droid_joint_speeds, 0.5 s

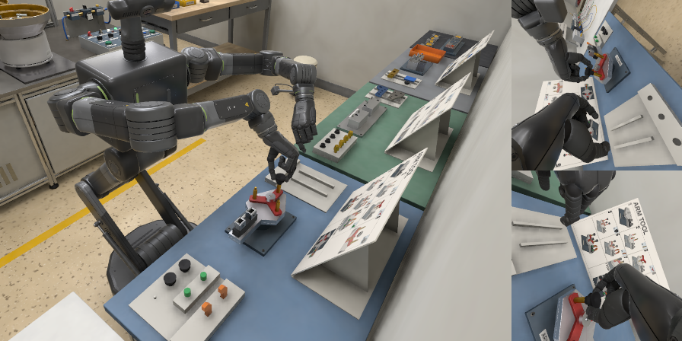R joints 109 3 -101 90 64 -77 58, 512 76 995, 16 -31 -94, 88 47 -1, 13, tips 15 26 124, 16 64 126, 7 45 63, -10 43 57, -22 41 52. L joints 74 68 -59 111 92 -61 -43, 490 263 1004, 41 11 -91, -26 97 0, 29, tips 15 -16 125, 15 -77 125, 7 -43 74, -10 -40 66, -22 -39 59. Torso joints 269. Base. Camera 847 -593 1613, -42 66 -63, 81 58 7

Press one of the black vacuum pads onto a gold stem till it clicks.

[-0.03, -0.01, -0.02, 0.00, -0.03, 0.01, 0.02, 1.00, 0.003, 0.019, -0.011, 0.003, -0.017, -0.012, 0.000, 0.000, 0.000, 0.000, 0.000, -0.002, -0.001, 0.002, -0.003, 0.00, 0.00, 0.00, 0.00, 0.00, 0.00, 0.00, 0.69, 0.000, 0.000, 0.000, 0.000, 0.000, 0.000, 0.000, 0.000, 0.000, 0.000, 0.000, 0.000, 0.000, 0.000, 0.000, 0.000, 0.000, 0.000, 0.000]
